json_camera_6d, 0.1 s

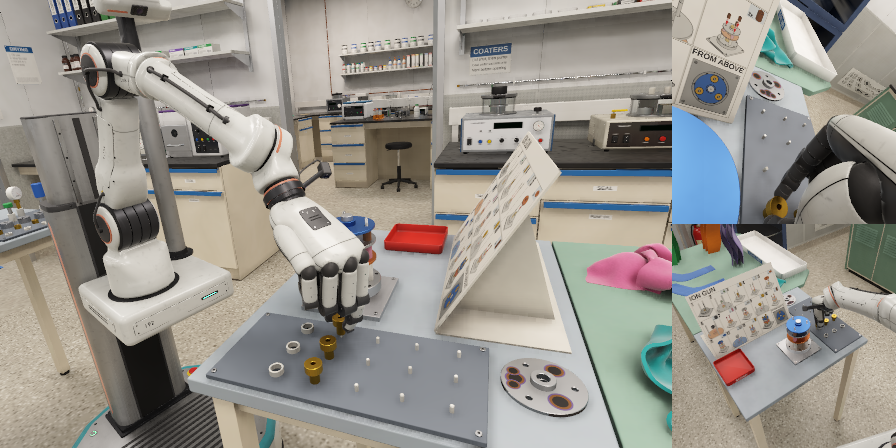R 5 144 603, 7 94 33, 66 20 -72, 7, tips 22 46 176, 23 86 178, 9 62 94, -14 58 84, -30 58 76. Base. Camera 373, -7 -94 -33
{"arm": {"position": [0.005, 0.144, 0.603], "rotation": [0.747, -0.272, 0.607, 0.661, 0.203, -0.722], "gripper": 0.007, "thumb": [0.022, 0.046, 0.176], "index": [0.023, 0.086, 0.178], "middle": [0.009, 0.062, 0.094], "ring": [-0.014, 0.058, 0.084], "little": [-0.030, 0.058, 0.076]}, "base": [0.000, 0.000, 0.000]}

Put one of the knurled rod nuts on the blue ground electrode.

{"arm": {"position": [0.003, 0.109, 0.601], "rotation": [0.746, -0.272, 0.607, 0.661, 0.202, -0.722], "gripper": 0.000, "thumb": [0.022, 0.055, 0.174], "index": [0.023, 0.076, 0.176], "middle": [0.009, 0.062, 0.091], "ring": [-0.014, 0.059, 0.081], "little": [-0.030, 0.059, 0.073]}, "base": [0.000, 0.000, 0.000]}
